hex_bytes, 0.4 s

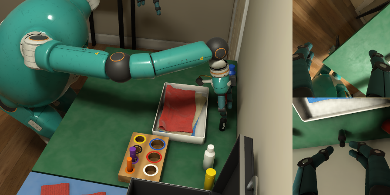R 268 751 894, 23 97 -7, 30 0 96, 35, tips 0 -27 145, 12 25 146, -12 26 147. L 13 644 1500, 8 100 -2, 54 -6 -84, 126, tips 0 75 145, 12 -74 146, -12 -74 146. Base. Camera 847, 0 62 79, 100 0 0

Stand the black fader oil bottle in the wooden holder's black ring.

83E7FA8D07FF8067DFB7F800800800800800800800800800800800800800800800000800800800800800800800800800800800800
